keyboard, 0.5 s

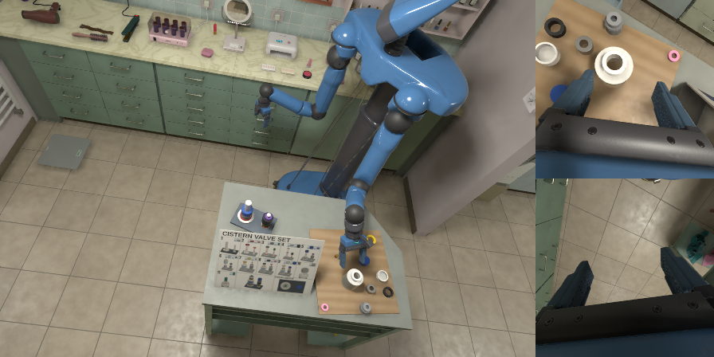R 172 1450 1373, 0 100 0, 50 0 -87, 94. L 544 1286 472, 17 79 -58, -96 0 -28, 81. Base. Camera 2287, 12 83 55, 99 -15 0

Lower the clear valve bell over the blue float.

L> d30 f16 s43 q2
